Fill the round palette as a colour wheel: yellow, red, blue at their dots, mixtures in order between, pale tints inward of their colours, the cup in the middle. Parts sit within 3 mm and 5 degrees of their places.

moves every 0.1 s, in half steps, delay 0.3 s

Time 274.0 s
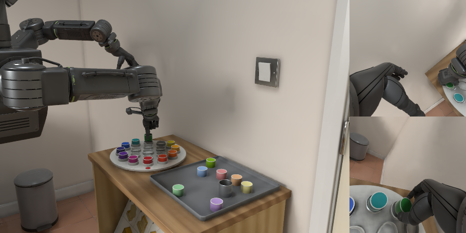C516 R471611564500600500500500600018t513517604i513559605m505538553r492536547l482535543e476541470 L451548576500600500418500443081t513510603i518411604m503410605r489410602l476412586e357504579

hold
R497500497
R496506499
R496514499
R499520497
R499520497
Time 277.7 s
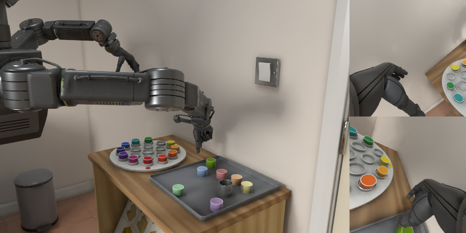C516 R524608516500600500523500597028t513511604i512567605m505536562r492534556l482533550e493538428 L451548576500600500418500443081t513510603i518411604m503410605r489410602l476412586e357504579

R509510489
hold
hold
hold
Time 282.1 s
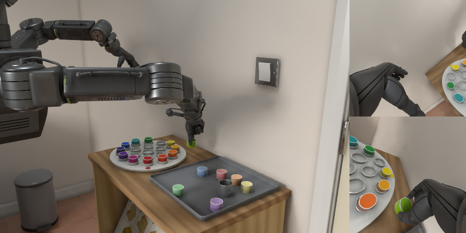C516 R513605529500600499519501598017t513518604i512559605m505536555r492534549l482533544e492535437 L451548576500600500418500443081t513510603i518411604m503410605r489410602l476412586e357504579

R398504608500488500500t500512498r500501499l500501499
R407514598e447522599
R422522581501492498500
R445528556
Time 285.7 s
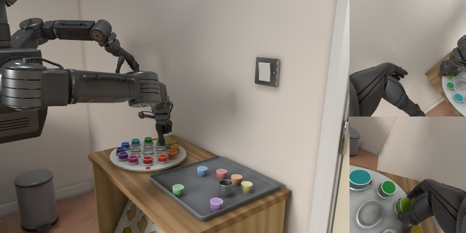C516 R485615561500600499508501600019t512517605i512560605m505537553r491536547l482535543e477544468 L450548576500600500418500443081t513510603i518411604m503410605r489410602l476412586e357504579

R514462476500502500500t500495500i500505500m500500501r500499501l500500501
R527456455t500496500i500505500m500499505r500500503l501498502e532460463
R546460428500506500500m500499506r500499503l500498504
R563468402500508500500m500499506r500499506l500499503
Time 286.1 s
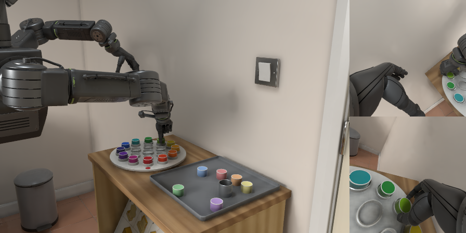C516 R486614560500600499508501600023t512515605i512562605m505537553r491536547l482535543e477544468 L451548576500600500418500443081t513510603i518411604m503410605r489410602l476412586e357504579

R576478386500510500500m500500504
R582488376500512500500m500500503r500499504l501500501
R584494372500512500500r500500502l501500501e540484389
R584498372500512500500r500500501l500500501e533486392
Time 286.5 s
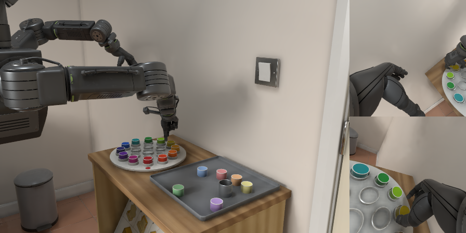C516 R493608550500600500511500599027t512511605i512567605m505536560r491534552l482533547e484537459 L450548576500600500418500443081t513510603i518411604m503410605r489410602l476412586e357504579

R583498374500514500500l500500501
R583500374500514500500l500500501
R583500374500516500500l500500501
R583500374499516502500l500500501
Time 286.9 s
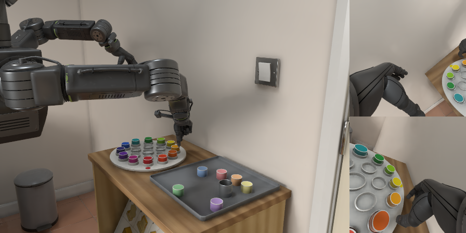C516 R506607531501600500517500598028t512511605i512567605m505536562r491534555l482533548e491534442 L451548576500600500418500443081t513510603i518411604m503410605r489410602l476412586e357504579

R583498374499516502500l501500501e503508406
R583498374500514500500l501500501e498506413
R585498375500514500500
R583498374500514500500
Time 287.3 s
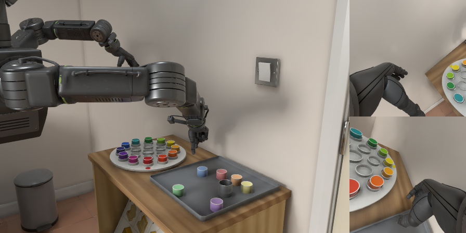C516 R519607512500600500526500597028t512511605i512567605m505536562r491534555l482533549e493534426 L451548576500600500418500443081t513510603i518411604m503410605r489410602l476412586e357504579

R583500374498514499500
R583498374498514499500
R585500375500514500500
R584502377500512500500e487520456
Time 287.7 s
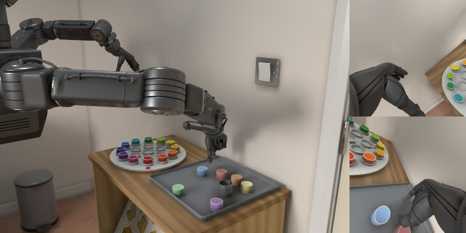C516 R533607493500600501533500595028t512511605i512567605m505536562r491534555l482533550e493535412 L451548576500600500418500443081t513510603i518411604m503410605r489410602l476412586e357504579

R575506388500510500500e490518470
R562512404500508500500e492518482
R546516430
R530520452
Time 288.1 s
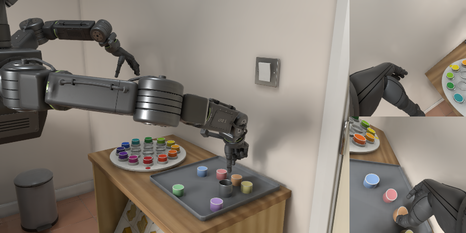C516 R546608474500600500539500592028t512511605i512567605m505536562r491534555l482533550e491539402 L451548576500600500418500443081t513510603i518411604m503410605r489410602l476412586e357504579

R515516474499502497500
hold
hold
hold
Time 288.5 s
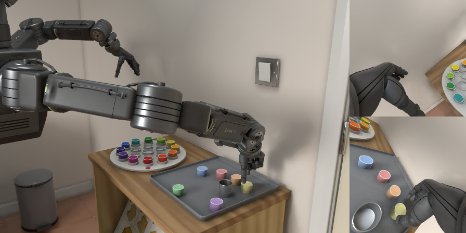C516 R553610463499600500541500591028t512511605i512567605m505536562r491534555l482533550e490541399 L451548576500600500418500443081t513510603i518411604m503410605r489410602l476412586e357504579

R498498499500500500500
R498498499
hold
R497500501
R497510501
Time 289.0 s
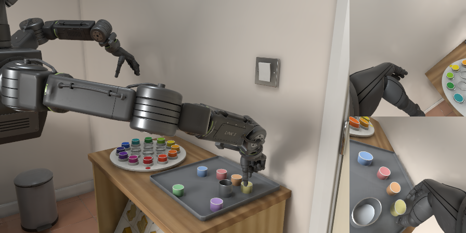C516 R554611462500600500542500591028t512511605i512567605m505536562r491534555l482533550e490542399 L451548576500600500418500443081t513510603i518411604m503410605r489410602l476412586e357504579

R497520501
R496528500
R497528501
R497520501
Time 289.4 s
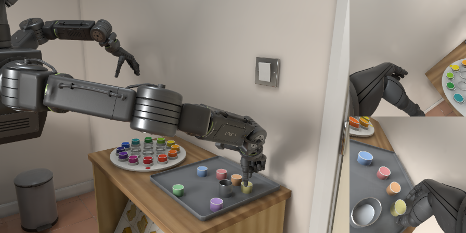C516 R554612463500600500542500591028t512511605i512567605m505536562r491534555l482533550e490542400 L451548576500600500418500443081t513510603i518411604m503410605r489410602l476412586e357504579

hold
hold
hold
hold
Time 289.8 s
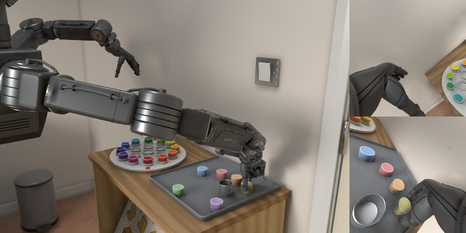C516 R554616463500600500542500591028t512511605i512567605m505536562r491534555l482533550e490545401 L451548576500600500418500443081t513510603i518411604m503410605r489410602l476412586e357504579

hold
hold
R495498502
hold
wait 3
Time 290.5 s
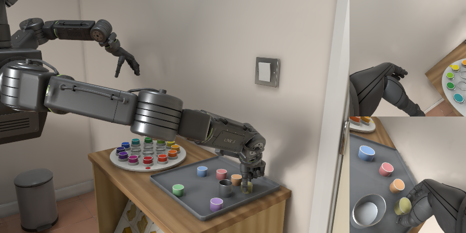C516 R554617463500600500542500591028t512511605i512567605m505536562r491534555l482533550e490545401 L451548576500600500418500443081t513510603i518411604m503410605r489410602l476412586e357504579

R498500499t500505500i500495500
hold
Rt500505500i500495500
Rt500505500i500495500
Ri500495500
Rt500500499i500499500
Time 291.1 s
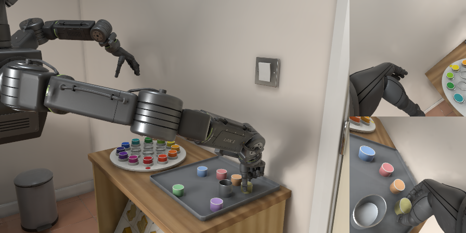C516 R554617463500600500542500591023t512514605i512563605m505536562r491534555l482533550e490545401 L451548576500600500418500443081t513510603i518411604m503410605r489410602l476412586e357504579

Rt501505499i501495499
R497494501t501510498i502491498m500500498r500500498l500500498
R496486500t501513498i502488498m500500497
R494472504t501512498r500500497l501500498
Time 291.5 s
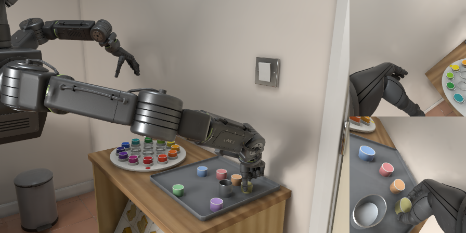C516 R554617463500600500542500591020t512516604i512561605m505536562r491534555l482533550e490545401 L451548576500600500418500443081t513510603i518411604m503410605r489410602l476412586e357504579

R487454512i501488497m500500497l501501498
R474440528500498500500r500500498
R452438554500492500500m500500497r500500498l500500498e503460497
R431446580500488500500e507460509
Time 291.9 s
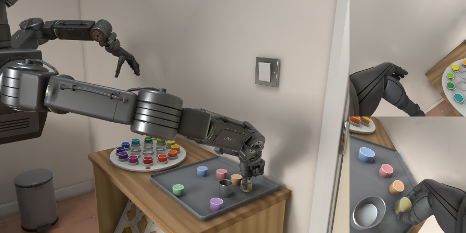C516 R554615463500600500542500591017t513518604i513560606m505536559r491534553l482533547e490544401 L451548576500600500418500443081t513510603i518411604m503410605r489410602l476412586e357504579

R414462601500484500500t501512497m500500497r500500498l500500498e511464526
R403478612500480500500e510474534
R400490615500478500500r500501498l500501498e512482546
R397496616500476500500m500501499r500501498e514484557
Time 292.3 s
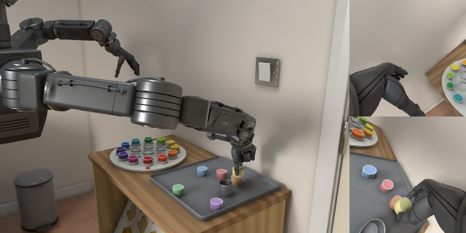C516 R547606472500600500539500592017t513518604i513559605m505536556r492534551l482533545e490539399 L451548576500600500418500443081t513510603i518411604m503410605r489410602l476412586e357504579

R397498616502476501500
R396498618502474501500
R398496619502474501500
R399498617499474502500e509494590
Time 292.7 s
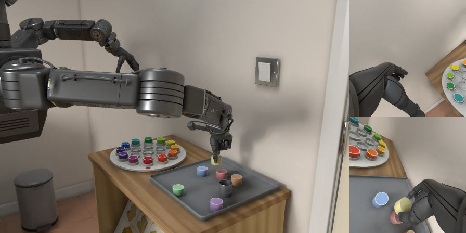C516 R532605489501600500528500596018t513518604i513559605m505537554r492535548l482534543e492535405 L451548576500600500418500443081t513510603i518411604m503410605r489410602l476412586e357504579

R399498617500474500500m500501499r500501499l500501500
R399498617500474500500
R397498616500474500500
R397498616502476501500e489504603
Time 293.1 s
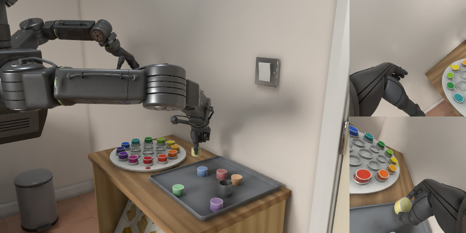C516 R517605508500600500515500599018t513518604i513559605m505537553r492535548l482534543e493534416 L451548576500600500418500443081t513510603i518411604m503410605r489410602l476412586e357504579

R397500616502478501500
R401504613502480501500
R409514602502484501500
R424522586500488500500
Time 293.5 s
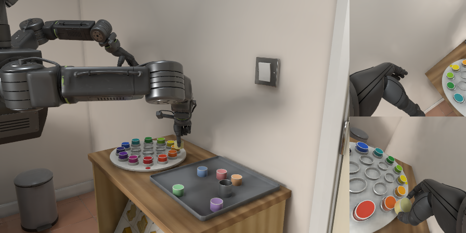C516 R501605526500600500501500600018t513518604i513559605m505538553r492536547l482535543e493534432 L451548576500600500418500443081t513510603i518411604m503410605r489410602l476412586e357504579

R446530560500492500500
R466532536e480522544
R482522517
hold
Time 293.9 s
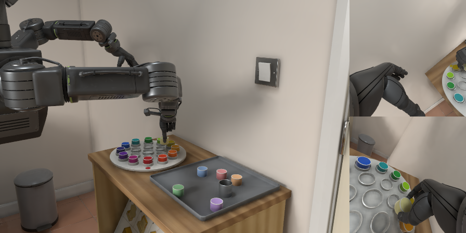C516 R488607541500600500493500600018t513518604i513559605m505538553r492536547l482535543e489536447 L451548576500600500418500443081t513510603i518411604m503410605r489410602l476412586e357504579

R496504499503500499500
hold
hold
R499498497
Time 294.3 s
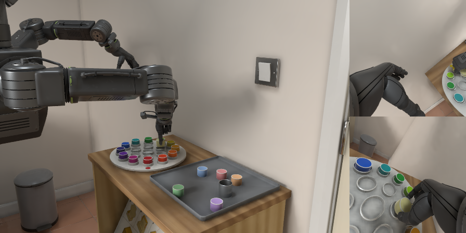C516 R485611545500600499491500600018t513518604i513559605m505538553r492536547l482535543e487539453 L451548576500600500418500443081t513510603i518411604m503410605r489410602l476412586e357504579

hold
hold
hold
R500498496
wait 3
R500502496
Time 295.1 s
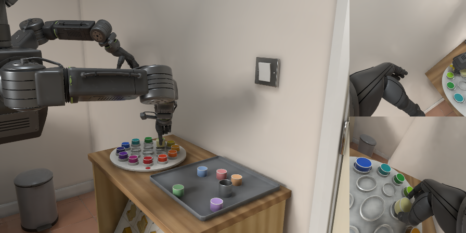C516 R485611545500600500491500600018t513518604i513559605m505538553r492536547l482535543e487539453 L451548576500600500418500443081t513510603i518411604m503410605r489410602l476412586e357504579

R500506496
R500516496
R500522496
R499522497
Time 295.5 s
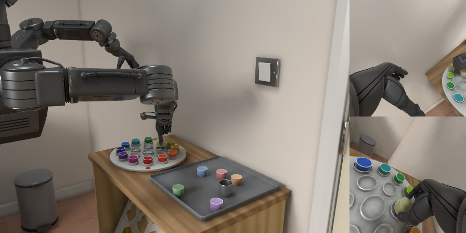C516 R485611545500600500491500600018t513518604i513559605m505538553r492536547l482535543e487539453 L451548576500600500418500443081t513510603i518411604m503410605r489410602l476412586e357504579

R499518497
R499512497
hold
hold
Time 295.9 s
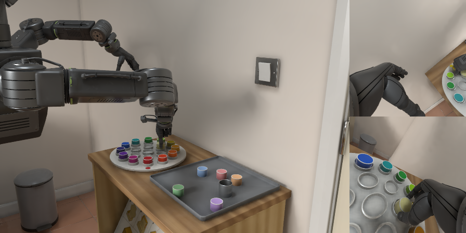C516 R485614545500600500491500600018t513518604i513559605m505538553r492536547l482535543e487541453 L451548576500600500418500443081t513510603i518411604m503410605r489410602l476412586e357504579

hold
Rt501509498i501491498
R499502497t500503500i500497500
Rt500499500i500501500
R500498496t500499500i500501500
R500488496t500498500i500502500
R503474493t500498500i500502500
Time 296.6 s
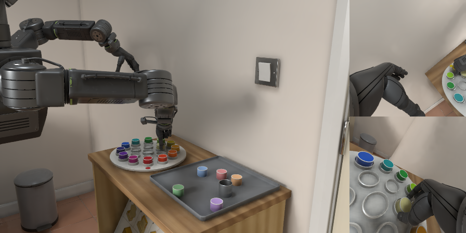C516 R485615545500600500491500600019t513517604i513559605m505538553r492536547l482535543e486542453 L450548576500600500418500443081t513510603i518411604m503410605r489410602l476412586e357504579

R512458481t500496500i500505500m500500501r500499501l500499501
R527450466500502500500m500499505r500498503l500500502
R551452438500508500500r500499505l500499503e524470441
R571460414500512500500m500500505l501498503e527468422
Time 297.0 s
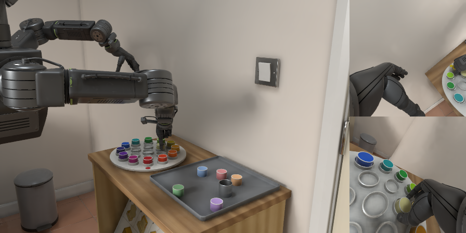C516 R486614544500600500491500600022t513515604i513562605m505538553r492536547l482535543e487541453 L451548576500600500418500443081t513510603i518411604m503410605r489410602l476412586e357504579

R587474397500516500500i500501500m500500505r500500502l501498504
R594484389500518500500r500500502
R598492386499520502500m500499503l500500503
R599496387499522502500r500500502
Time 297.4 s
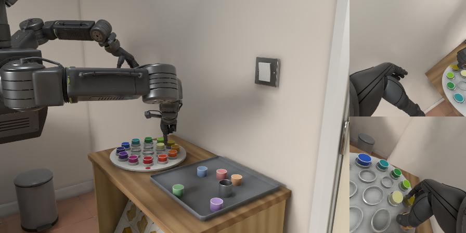C516 R492607538500600500494500600027t513512604i513566605m505537558r492534552l482534546e490536445 L450548576500600500418500443081t513510603i518411604m503410605r489410602l476412586e357504579

R598498386500524500500r500500502e506500410
R598500384498524499500e502502419
R598500384498524499500e499504422
R600500385498524499500e495510427
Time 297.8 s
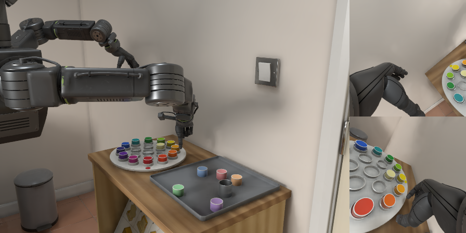C516 R507605521500600501504499600027t513512604i513567605m505536562r492534554l482533550e493535429 L451548576500600500418500443081t513510603i518411604m503410605r489410602l476412586e357504579

R598500386500524500500e493512432
R599498387500522500500e492512441
R598500386500520500500e490512449
R597504388498520499500
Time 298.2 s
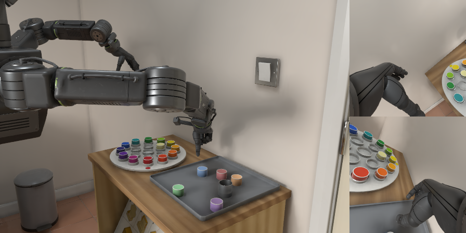C516 R522606504500600500517500599027t513512604i513567605m505536562r492534555l482533550e493536416 L451548576500600500418500443081t513510603i518411604m503410605r489410602l476412586e357504579

R588510400498516499500
R573520415498512499500
R551526438500508500500
R531530461
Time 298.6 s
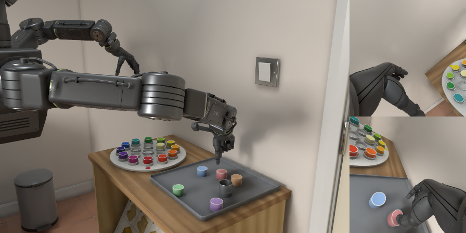C516 R538606487500600500528500596027t513512604i513567605m505536562r492534555l482533550e492537407 L451548576500600500418500443081t513510603i518411604m503410605r489410602l476412586e357504579

R515522478
hold
hold
hold
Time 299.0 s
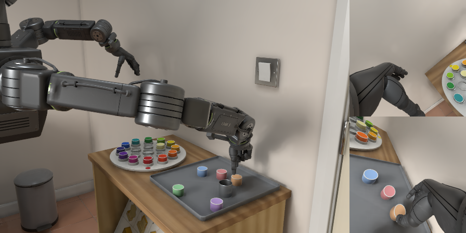C516 R548609476499600500533500594027t513512604i513567605m505536562r492534555l482533550e491541405 L451548576500600500418500443081t513510603i518411604m503410605r489410602l476412586e357504579

hold
hold
hold
R497498501
R497498503
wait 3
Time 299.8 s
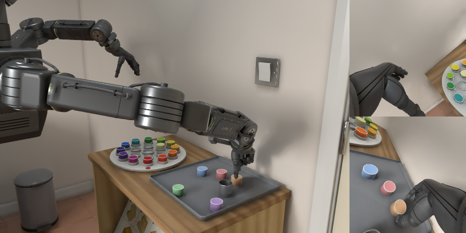C516 R549611474499600500534500594027t513512604i513567605m505536562r492534555l482533550e491543405 L451548576500600500418500443081t513510603i518411604m503410605r489410602l476412586e357504579

hold
R498508499 Le503508499
R497520501
R497528501
R497528501
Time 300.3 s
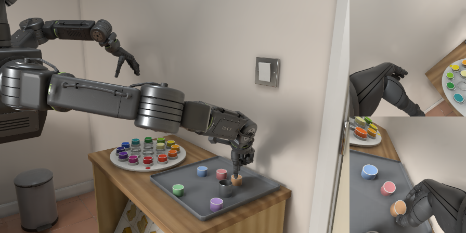C516 R549611475499600500534500594027t513512604i513567605m505536562r492534555l482533550e491543405 L451548576500600500418500443081t513510603i518411604m503410605r489410602l476412586e357504579

R496520499
R496512499
hold
hold
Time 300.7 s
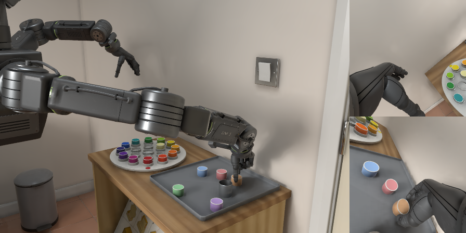C516 R549615475500600500534500594027t513512604i513567605m505536562r492534555l482533550e491545406 L451548576500600500418500443081t513510603i518411604m503410605r489410602l476412586e357505579

hold
R498500499t500503500i500497500
Rt500505500i500495500
Ri500495500
Rt499504500i500495500
Rt499504500i500495500
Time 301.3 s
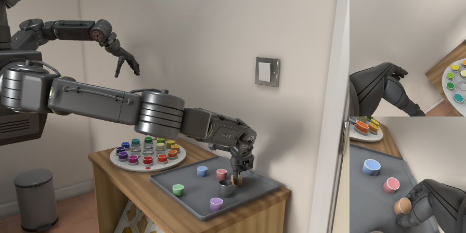C516 R549617475499600500534500594025t513513604i513565605m505536562r492534555l482533550e491546406 L451548576500600500418500443081t513510603i518411604m503410605r489410602l476412586e357505579

Ri500495500
Rt501503499
R496494499t501507498i501492498m500500498r500500498l500500498
R496486500t502512498i502488497m500500497l501500498
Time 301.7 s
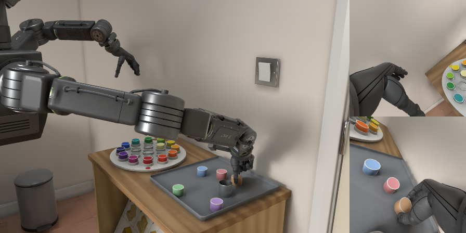C516 R549617475499600500534500594019t512517604i512561606m505536562r492534555l482533550e491546406 L451548576500600500418500443081t513510603i518411604m503410605r489410602l476412586e357505579

R495472502t501511498r500500498
R485454511501498498500t501513498i501489497m500500497r500500498l501500498
R471442525500496500500r500500498
R444440548500488500500m500500497r500500498l500500498
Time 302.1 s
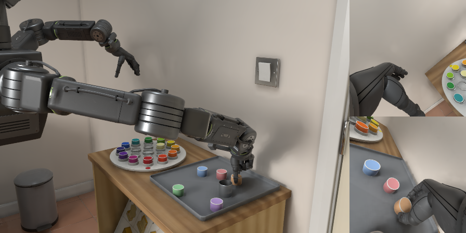C516 R549616475500600500534500594018t513517604i513559605m505536560r492534553l482533548e491546406 L451548576500600500418500443081t513510603i518411604m503410605r489410602l476412586e357505579

R418446570500480500500e507464509
R398462588500470500500m500500497r500500498l500500498
R388478597500464500500
R384490600500460500500
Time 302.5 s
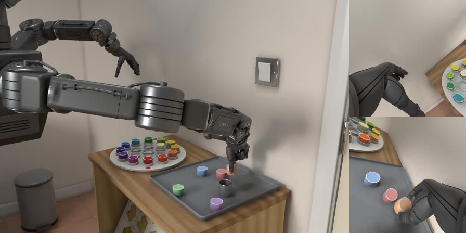C516 R544608479500600500531500595017t513518604i512559605m505536557r492534551l483533546e491542404 L451548576500600500418500443081t513510603i518411604m503410605r489410602l476412586e357505579

R383496602500458500500m500501498r500501498l500501498e509498553
R382498601500456500500e509502564
R382498601499456502500e508502577
R382498601499456502500e505506579
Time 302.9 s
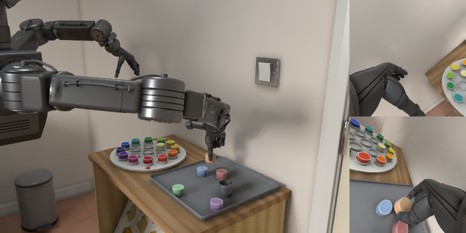C516 R528605494500600500513500599017t513518604i512559605m505536554r492534549l482533545e492539408 L451548576500600500418500443081t513510603i518411604m503410605r489410602l476412586e357505579

R382498601501456503500t500512498i502488498r499501499l500501500e502508587
R381502603502458501500
R384504600502462501500
R395512589500470500500
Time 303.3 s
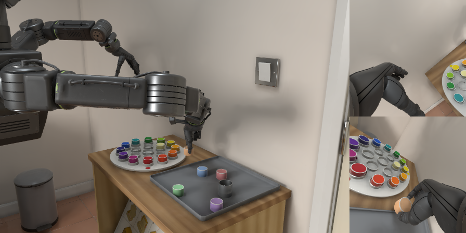C516 R510605510500600499490501599018t513518604i512559605m505537553r492535548l482534543e493538418 L451548576500600500418500443081t513510603i518411604m503410605r489410602l476412586e357505579

R412522574500476500500
R436528552
R459530533502492501500e490518541
R479524515
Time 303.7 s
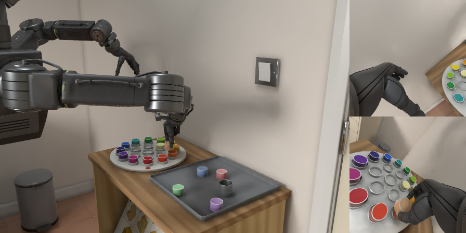C516 R493606525500600499470501595018t513518605i513560606m505537553r491536547l482535543e493540431 L451548576500600500418500443081t513510603i518411604m503410605r489410602l476412586e357504579

hold
hold
hold
hold
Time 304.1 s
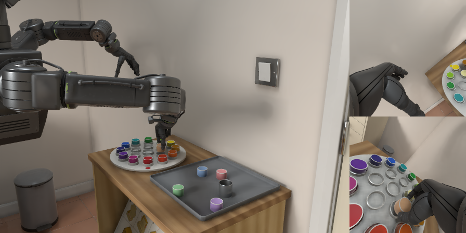C516 R486610531500600499466500594018t513518605i513560606m505537553r491536547l482535543e491543439 L451548576500600500418500443081t513510603i518411604m503410605r489410602l476412586e357505579

hold
hold
hold
R500498496
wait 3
R499502497
